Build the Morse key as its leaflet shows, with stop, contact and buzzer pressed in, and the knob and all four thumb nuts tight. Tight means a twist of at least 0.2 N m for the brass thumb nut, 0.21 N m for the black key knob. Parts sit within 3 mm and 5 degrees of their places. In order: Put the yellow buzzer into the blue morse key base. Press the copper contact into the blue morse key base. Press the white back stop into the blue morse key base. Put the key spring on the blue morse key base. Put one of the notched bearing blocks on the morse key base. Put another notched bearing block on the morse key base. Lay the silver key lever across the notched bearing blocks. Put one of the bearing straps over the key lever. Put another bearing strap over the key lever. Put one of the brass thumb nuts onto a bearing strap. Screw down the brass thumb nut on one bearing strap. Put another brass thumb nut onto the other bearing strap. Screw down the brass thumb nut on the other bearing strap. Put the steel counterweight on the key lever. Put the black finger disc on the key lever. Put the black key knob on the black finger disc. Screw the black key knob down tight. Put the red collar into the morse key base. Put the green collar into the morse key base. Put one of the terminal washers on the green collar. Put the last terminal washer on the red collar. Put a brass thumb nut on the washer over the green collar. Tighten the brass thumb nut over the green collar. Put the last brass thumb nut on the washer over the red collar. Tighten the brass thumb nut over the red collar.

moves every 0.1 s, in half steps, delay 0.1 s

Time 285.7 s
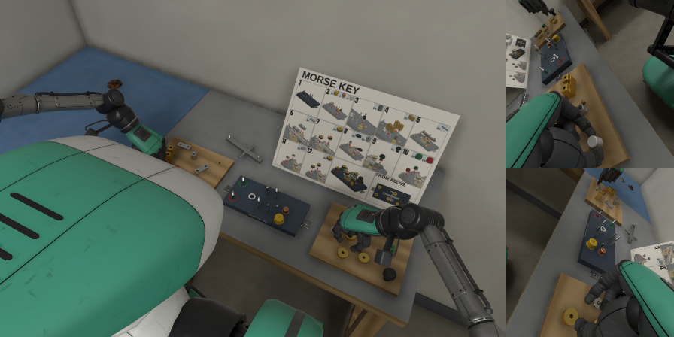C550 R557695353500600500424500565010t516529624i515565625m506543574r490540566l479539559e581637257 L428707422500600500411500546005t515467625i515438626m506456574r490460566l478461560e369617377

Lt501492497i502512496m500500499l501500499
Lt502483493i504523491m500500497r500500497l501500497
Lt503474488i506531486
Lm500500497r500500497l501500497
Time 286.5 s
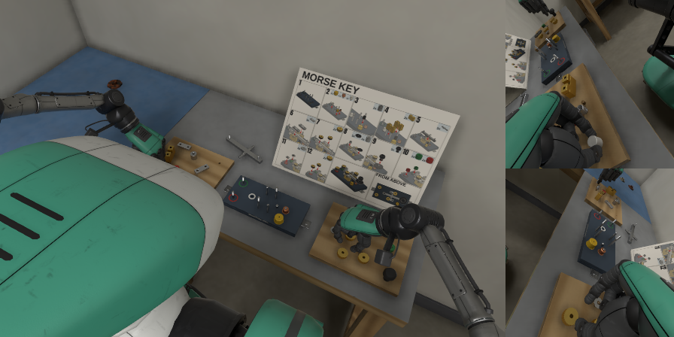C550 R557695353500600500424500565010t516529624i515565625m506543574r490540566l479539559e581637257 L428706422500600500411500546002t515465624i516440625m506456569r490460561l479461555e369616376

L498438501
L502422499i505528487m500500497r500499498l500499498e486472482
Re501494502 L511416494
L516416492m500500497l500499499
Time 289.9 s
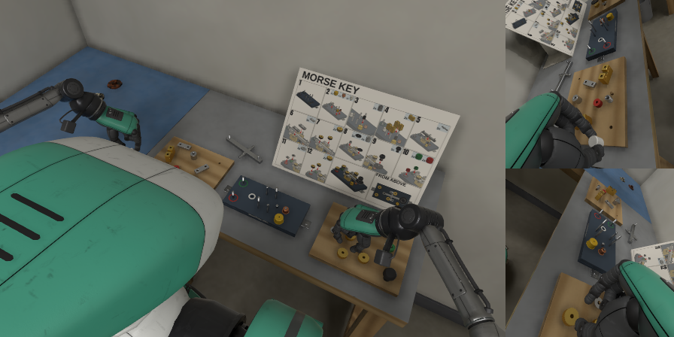C550 R557695353500600500424500565010t516529624i515565625m506543574r490540566l479539559e581636257 L419690423500600500400500496002t518465624i516441625m507455563r490457556l478458550e349634357

L566522488e521532523
L573518489500502500500e525530527
L581512487500506500500e530524532
L587506482502508499500e536520535
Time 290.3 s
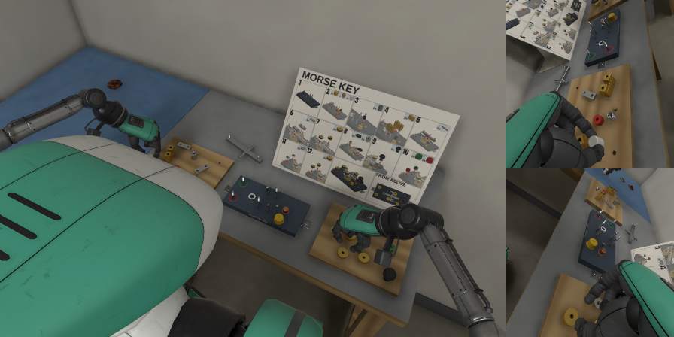C550 R557695353500600500424500565010t516529624i515565625m506543574r490540566l479539559e581636258 L433694421500600499400500498002t518465624i516441625m507455563r490457556l478458550e355641364

L591502480502510499500e540514538
L594498476502512499500e547508543
L594494474500514500500e551502546
L595490471500516500500e554492544
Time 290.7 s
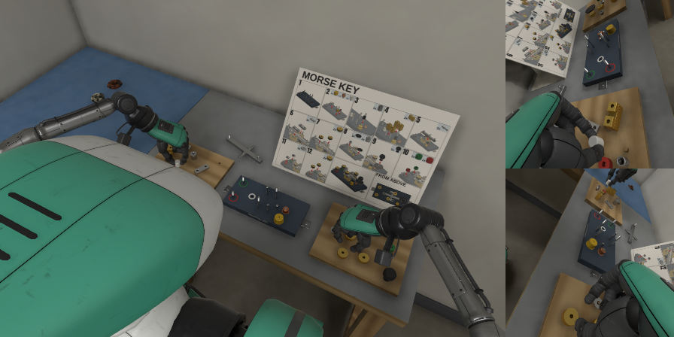C550 R557695353500600500424500565010t516529624i515565625m506543574r490540566l479539559e581637257 L454695417500600500400500506002t518465624i516441625m507455563r490457556l478458550e365643373

L594488469500518500500t500474489e558486542
L591484467501518497500e561478540
L587484464501518497500e560474539
L583480464500520500500e563468535
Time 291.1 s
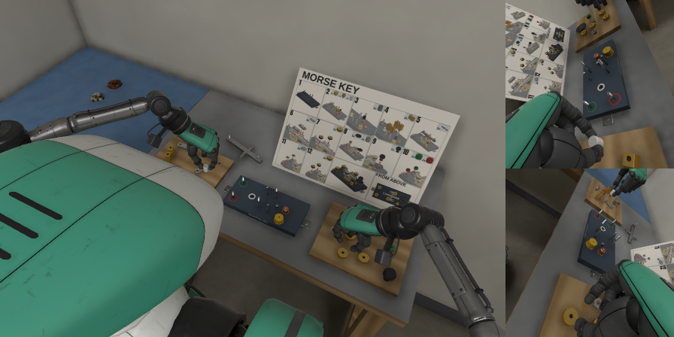C550 R557695353500600500424500565010t516529624i515565625m506543574r490540566l479539559e581637258 L474692410500600500402500519002t516465624i516441625m507455563r490457556l478458550e378638382

L577482462500520500500e563466531
L571482463501518497500e559462523
L561486466500516500500e557462518
L554484470500516500500e554460513
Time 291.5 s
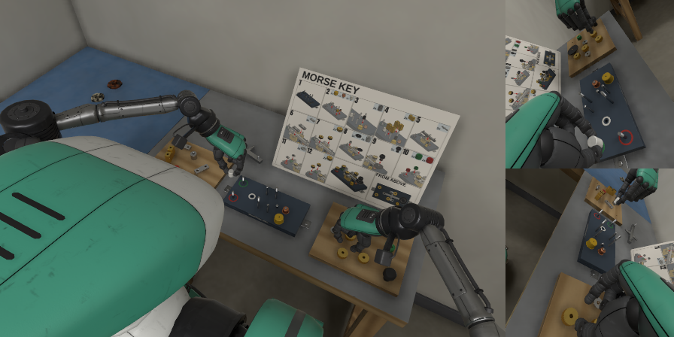C550 R557695353500600500424500565010t516529624i515565625m506543574r490540566l479539559e581637257 L490689402500600500406500533002t515465624i516441625m507455563r490457556l478458550e391630388

L544488477499514498500e548464509
L533490485499512498500e537468506
L522494491500510500500e529474503
L517492498502506499500e521478501
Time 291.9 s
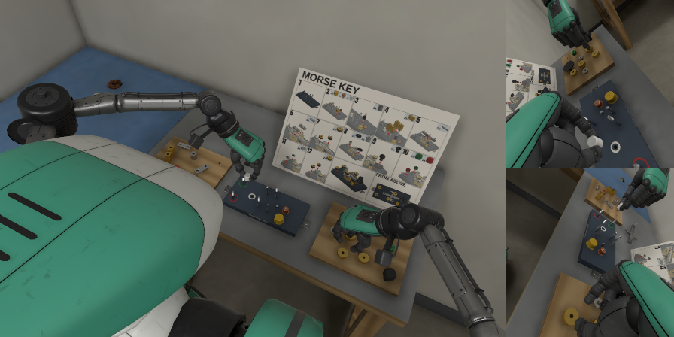C550 R557696353500600500424500565010t516529624i515565625m506543574r490540566l479539559e581637258 L499686398500600500410500543002t515465624i516441625m507455563r490457556l478458550e400623389

L510492502502504499500
Le507490501
hold
Lt504474489
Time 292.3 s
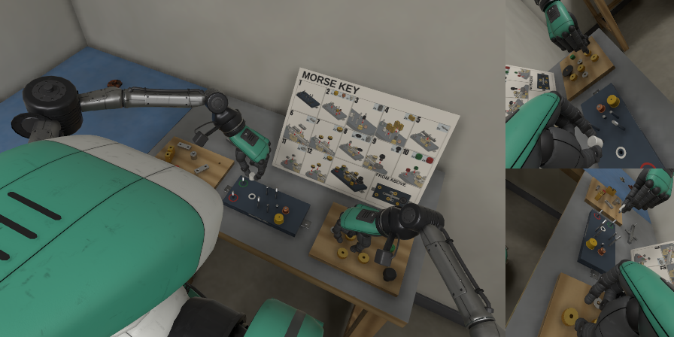C550 R557696353500600500424500565010t516529624i515565625m506543574r490540566l479539559e581637257 L501686398500600501411500545002t515465624i516441625m507455563r490457556l478458550e402621389

L501496502
hold
hold
L499510498
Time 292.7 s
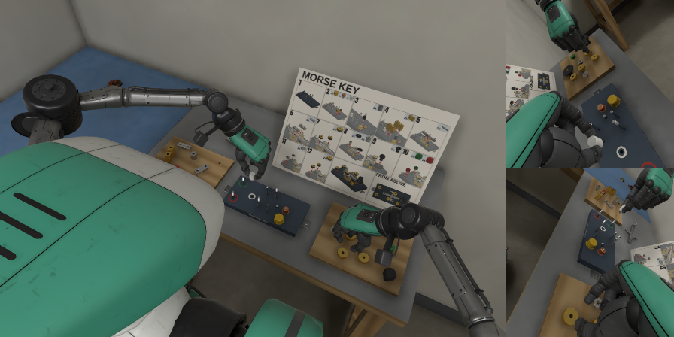C550 R557695353500600500424500565010t516529624i515565625m506543574r490540566l479539559e581637257 L501685398500600501411500545002t515465624i516441625m507455563r490457556l478458550e402621389

L499526498
L498546501
L499560503
L500558500e510524502
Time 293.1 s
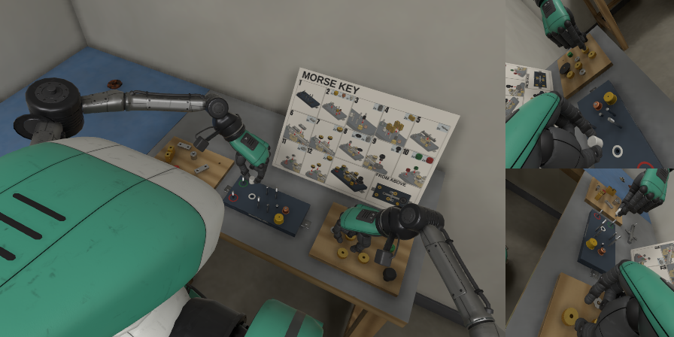C550 R557695353500600500424500565010t516529624i515565625m506543574r490540566l479539559e581637257 L501693398500600501411500545002t515465624i516441625m507455563r490457556l478458550e403625390

L501544497
L499526498
hold
hold
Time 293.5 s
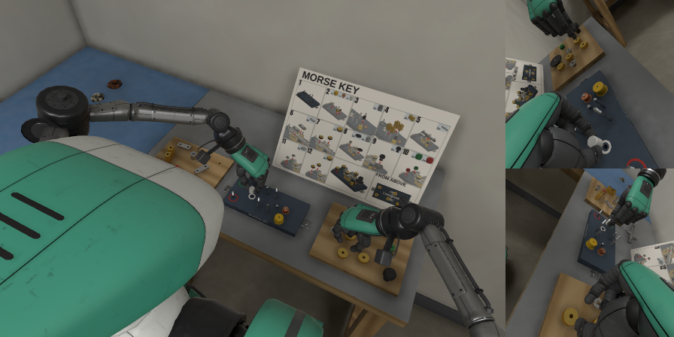C550 R557695353500600500424500565010t516529624i515565625m506543574r490540566l479539559e581637258 L501701398500600500411500545002t515465624i516441625m507455563r490457556l478458550e404628390

L500498500
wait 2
L502502499
L502506499
L500508500
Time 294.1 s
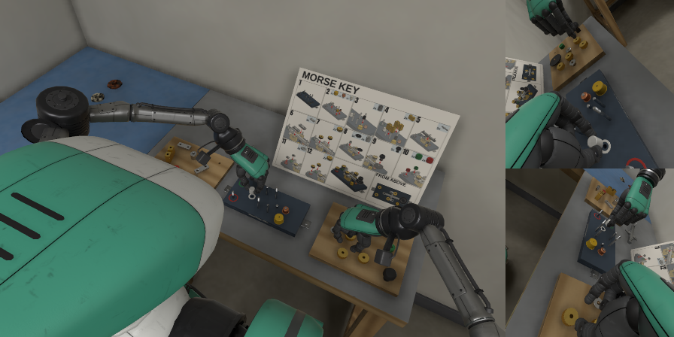C550 R557695353500600500424500565010t516529624i515565625m506543574r490540566l479539559e581637257 L501701398500600501411500545002t515465624i516441625m507455563r490457556l478458550e404628390

L500506500t505474489
L500504500
hold
L499502498
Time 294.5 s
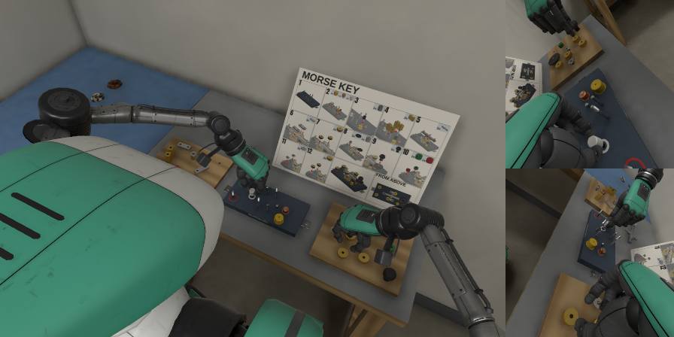C550 R557695353500600500424500565010t516529624i515565625m506543574r490540566l479539559e581637257 L501703398500600501411500545002t516465624i516441625m507455563r490457556l478458550e405629390

L500504500
L500504500
L500504500
hold
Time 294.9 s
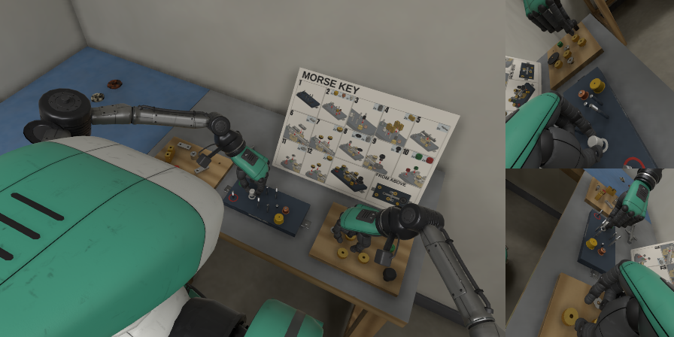C550 R557695353500600500424500565010t516529624i515565625m506543574r490540566l479539559e581637257 L501704398500600501411500545002t516465624i516441625m507455563r490457556l478458550e405630390

L500504500
L502504499
L502504499
hold
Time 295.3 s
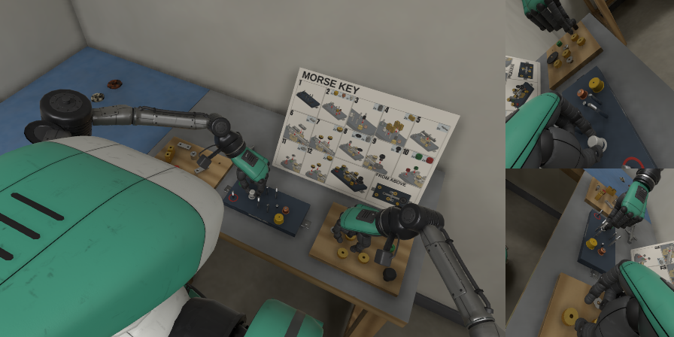C550 R557695353500600500424500565010t516529624i515565625m506543574r490540566l479539559e581637258 L501704398500600501411500545002t516465624i516441625m507455563r490457556l478458550e405630390

L499504498
L500504500
L500504500
L502502499
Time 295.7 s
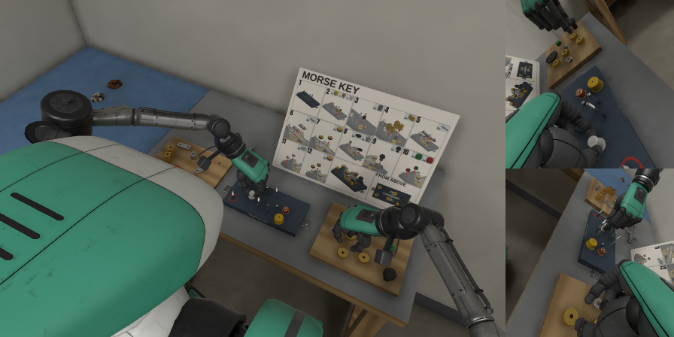C550 R557695353500600500424500565010t516529624i515565625m506543574r490540566l479539559e581637257 L501705398500600501411500545002t516465624i516441625m507455563r490457556l478458550e405631390

L499502498
L500504500
hold
hold
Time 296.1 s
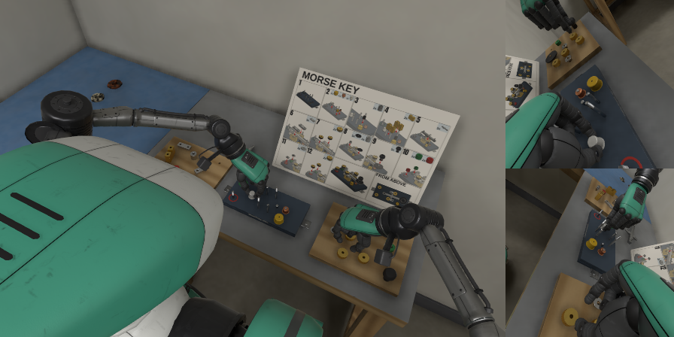C550 R557695353500600500424500565010t516529624i515565625m506543574r490540566l479539559e581637258 L501706398500600501411500545002t516465624i516441625m507455563r490457556l478458550e405631390

L500500500
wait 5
L502502499
L502504499
hold
L500506500
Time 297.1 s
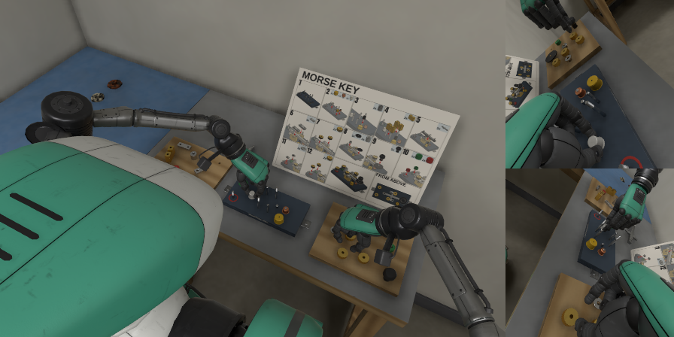C550 R557695353500600500424500565010t516529624i515565625m506543574r490540566l479539559e581637258 L501706398500600501411500545002t516465624i516441625m507455563r490457556l478458550e405631390

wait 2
L500502500
L500498500
L500496500
L500494500
L500492500
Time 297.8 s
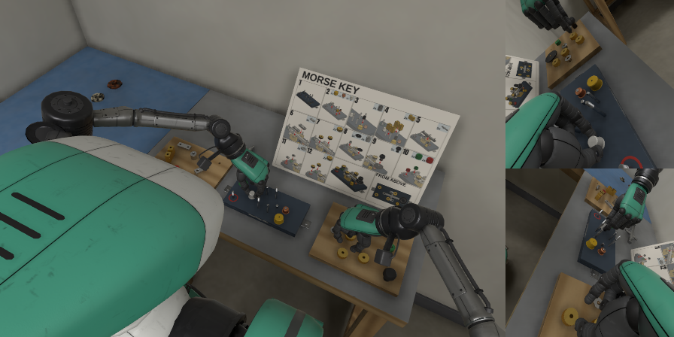C550 R557695353500600500424500565010t516529624i515565625m506543574r490540566l479539559e581637257 L501706398500600500411500545002t516465624i516441625m507455563r490457556l478458550e405631390

hold
L500492500
hold
hold
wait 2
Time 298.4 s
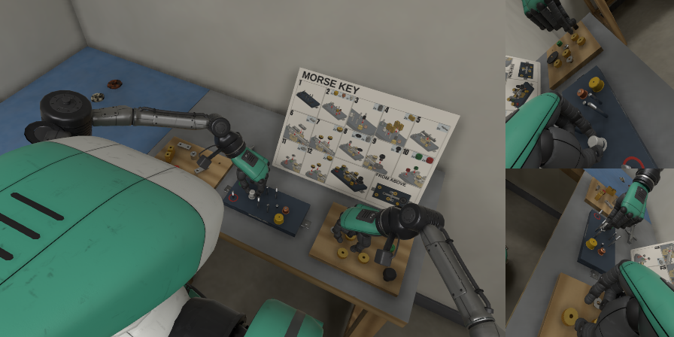C550 R557695353500600500424500565010t516529624i515565625m506543574r490540566l479539559e581637257 L501705398500600501411500545002t516465624i516441625m507455563r490457556l478458550e405630390

hold
hold
L500496500
L499490498
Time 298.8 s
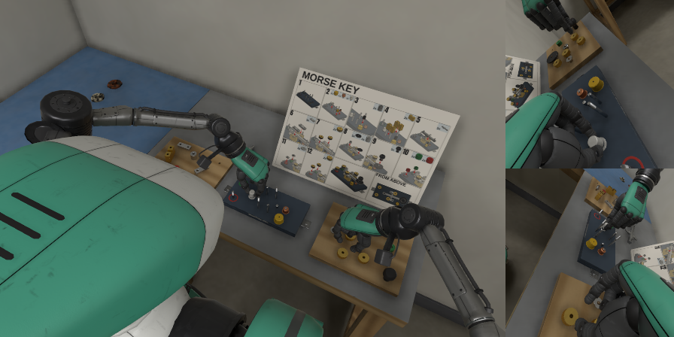C550 R557695353500600500424500565010t516529624i515565625m506543574r490540566l479539559e581637257 L501705398500600501411500545002t516465624i516441625m507455563r490457556l478458550e405630390

L499488498
L500490500
hold
hold
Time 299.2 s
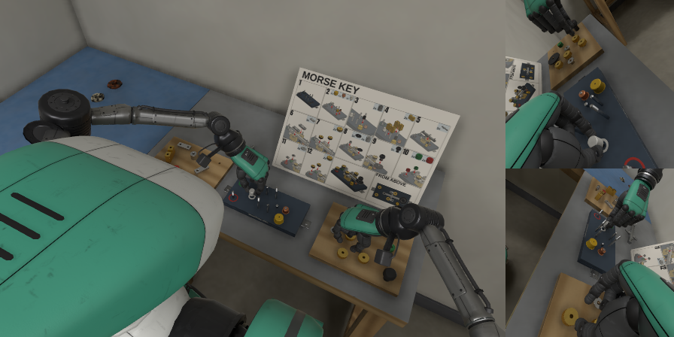C550 R557695353500600500424500565010t516529624i515565625m506543574r490540566l479539559e581637257 L501703398500600501411500545002t516465624i516441625m507455563r490457556l478458550e404630390

hold
L499502498
L500504500
L500508500
L500508500
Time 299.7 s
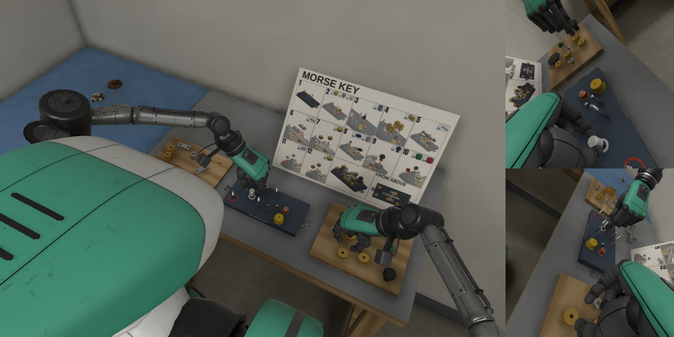C550 R557695353500600500424500565010t516529624i515565625m506543574r490540566l479539559e581637257 L501704398500600500411500545002t516465624i516441625m507455563r490457556l478458550e405630390

L500506500t502473489
L501504502
hold
L500502500
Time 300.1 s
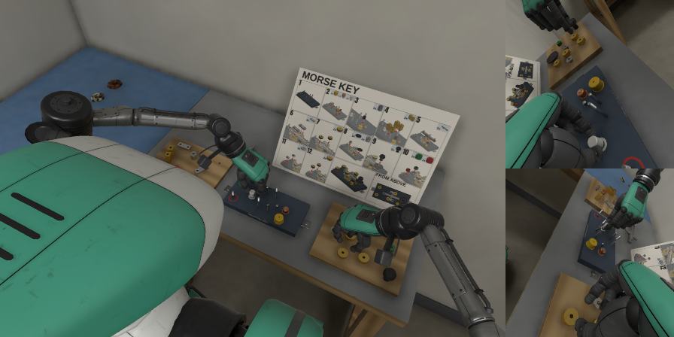C550 R557695353500600500424500565010t516529624i515565625m506543574r490540566l479539559e581637257 L501705398500600500411500545002t515465624i516441625m507455563r490457556l478458550e405631390

L500504500
L500506500
L500506500
L500506500
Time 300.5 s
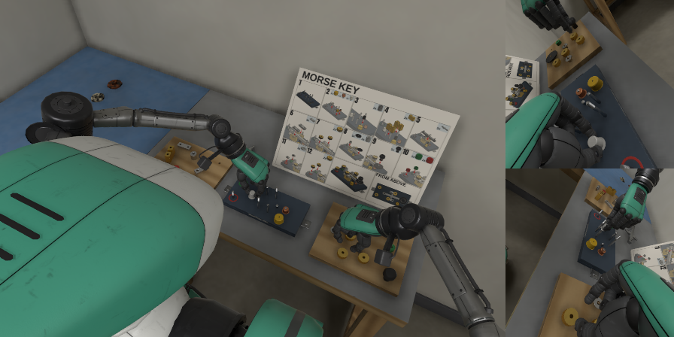C550 R557695353500600500424500565010t516529624i515565625m506543574r490540566l479539559e581637257 L501706398500600501411500545002t515465624i516441625m507455563r490457556l478458550e405631390

L500506500
L500508500
L500510500
L502510499
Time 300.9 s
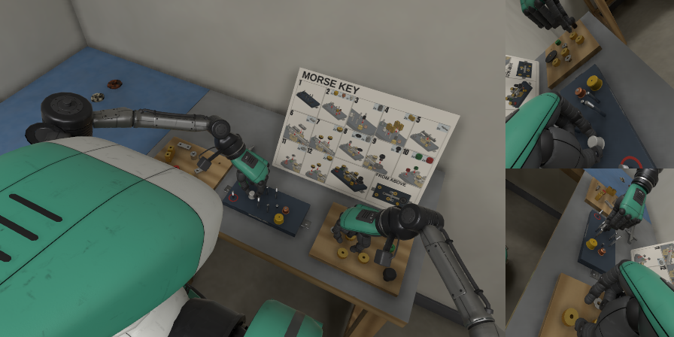C550 R557695353500600500424500565010t516529624i515565625m506543574r490540566l479539559e581637258 L501706398500600501411500545002t515466624i516442625m507455563r490457556l478458550e405632390

L500512500
hold
L500510500498502501500
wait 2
L500508500
